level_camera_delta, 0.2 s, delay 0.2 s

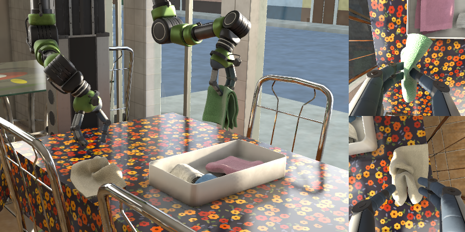R -243 489 1507, 17 95 -26, -83 0 -56, 46, tips 0 -32 146, 12 31 146, -12 31 147. L 177 382 1747, 8 99 6, -82 11 -56, 5, tips 0 12 145, 12 -10 146, -12 -10 145. Base. Camera 1391, 0 26 97, 100 -2 0

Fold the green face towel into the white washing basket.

R500500500500500500501t500500500i500500500m500500500 L571500487504500493495t500474485i500520490m500519491 B500500500
